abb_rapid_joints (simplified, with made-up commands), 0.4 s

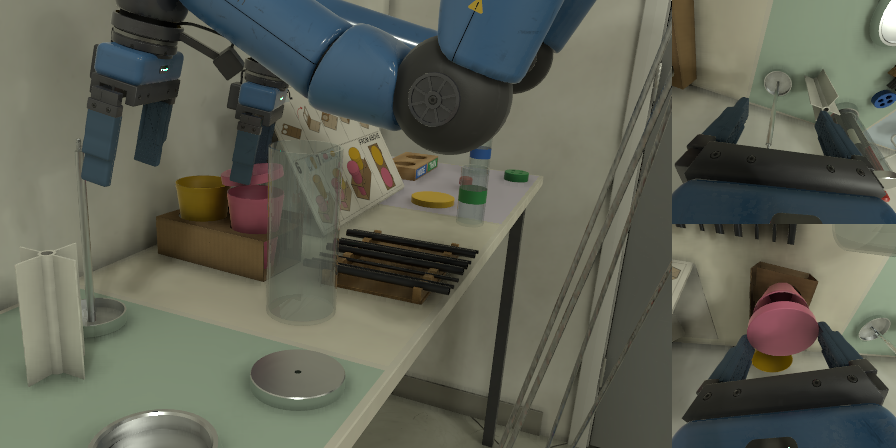R joints -21 20 84 0 -94 0, 564 -28 151, 17 7 -98, -36 93 0, 89. L joints 1 12 106 -3 -105 12, 541 238 207, 22 6 -97, -26 97 0, 94. Torso joints 789. Base. Camera 30 747 362, 43 -85 -30, -89 -46 4
T_ROB_R: MoveAbsJ [-21.1,20.4,84.4,0.2,-94.1,0.1], v10, fine, tool0;
T_ROB_R: g_MoveTo 89.3;
T_ROB_L: MoveAbsJ [1.2,12.5,105.7,-3.5,-105.3,12.3], v10, fine, tool0;
T_ROB_L: g_MoveTo 93.7;
Set_torso [788.9];
Set_base [0.0,0.0,0.0];

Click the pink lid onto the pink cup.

T_ROB_R: MoveAbsJ [-21.1,19.3,83.1,0.5,-90.7,0.1], v40, fine, tool0;
T_ROB_R: g_MoveTo 79.3;
T_ROB_L: MoveAbsJ [1.2,12.5,105.7,-3.4,-105.3,12.3], v10, fine, tool0;
